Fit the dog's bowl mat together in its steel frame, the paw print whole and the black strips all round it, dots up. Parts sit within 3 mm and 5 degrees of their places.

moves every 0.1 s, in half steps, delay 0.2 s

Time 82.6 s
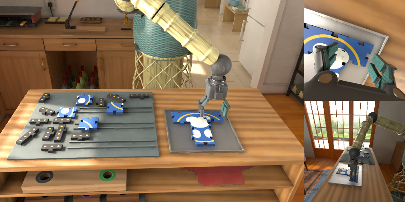C532 R572668497501600499600499504092e476545531

hold
R503500500500500500460
R500500500500502500460
R500500500500500500460
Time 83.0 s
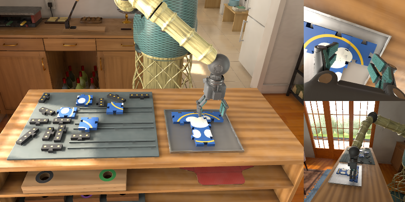C532 R571668496501600499600499504092e476545531

R500498500500500500460
R502498501500500500474e497506497
hold
R498502499
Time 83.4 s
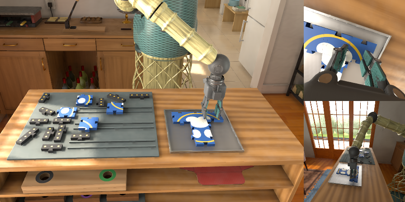C532 R571668496501600499600499504033e475545531

R494502498
R494506498
R496508499
R498510499
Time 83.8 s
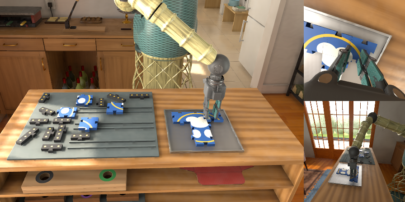C532 R570669496501600499600499504028e475546531

R500516500
R500518500
R500514500
R500510500
